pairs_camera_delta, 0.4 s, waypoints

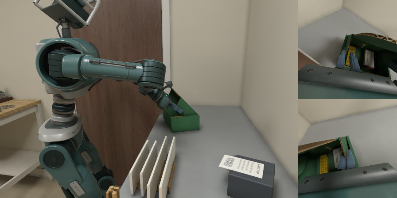R 157 58 996, 81 54 22, 3 34 -94, 2. L 104 -7 1169, 81 53 26, 19 17 -97, 14. Base. Camera 434, -4 -96 -26

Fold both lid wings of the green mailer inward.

R: position x=+0 y=-1 z=+0 rotation rx=-0.2 ry=+0.4 rz=+0.1 grip=-2 | L: position x=-74 y=-47 z=-28 rotation rx=+12.1 ry=+16.5 rz=+13.8 grip=-1 | base forward=+0 left=+0 turn_left=+0.0
